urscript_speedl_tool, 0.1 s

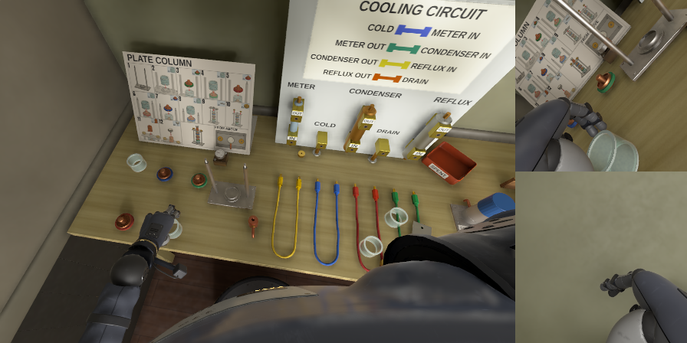R 360 23 287, -70 0 71, 70 -21 69, 96, tips 15 -12 123, 23 106 124, 6 106 125, -10 40 66, -21 39 60. L -270 719 222, -15 95 28, -23 24 -94, 61, tips 15 -9 124, 23 -85 125, 7 -85 125, -10 -40 66, -22 -39 60. Base. Head -15 60. Camera 753, 0 86 51, 100 0 0

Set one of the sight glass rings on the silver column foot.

speedl(in_tool([0.000, 0.000, 0.000, 0.00, 0.00, 0.00]), a=5) # right
rq_move(0) # right
set_thumb([0.000, 0.000, 0.000]) # right
set_index([0.000, 0.000, 0.000]) # right
set_middle([0.000, 0.000, 0.000]) # right
set_ring([0.000, 0.000, 0.000]) # right
set_little([0.000, 0.000, 0.000]) # right
speedl(in_tool([0.004, 0.001, 0.006, 0.00, 0.00, 0.00]), a=5) # left
rq_move(116) # left
set_thumb([0.000, -0.012, 0.000]) # left
set_index([0.000, 0.019, 0.000]) # left
set_middle([0.003, 0.019, 0.000]) # left
set_ring([0.000, 0.000, 0.000]) # left
set_little([0.000, 0.000, 0.000]) # left
set_base([0.000, 0.000, 0.00])
set_head([0.00, 0.00])
